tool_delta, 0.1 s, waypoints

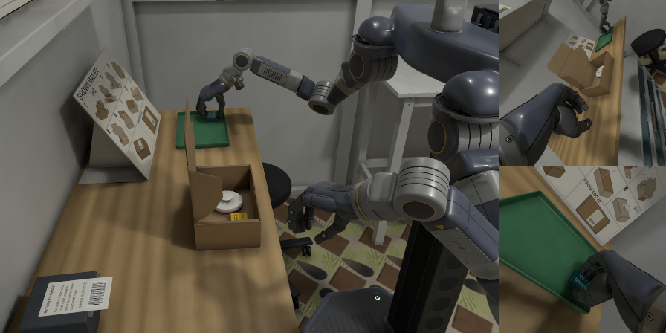R -133 658 1396, -2 99 15, -99 0 -14, 29, tips 15 25 125, 21 70 125, 4 68 126, -13 68 122, -28 70 109. L 116 505 592, -29 95 9, 61 26 -75, 17, tips 15 -31 124, 21 -63 125, 4 -64 125, -13 -64 122, -28 -66 109. Base. Camera 678, 0 53 85, 100 0 0

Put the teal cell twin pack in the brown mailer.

R499500498500500500485t500506500i500494500m500499500r500498500l500499500 L500500500500500499501t500501500i500500500m500501500r500500500l500501500 B500500500
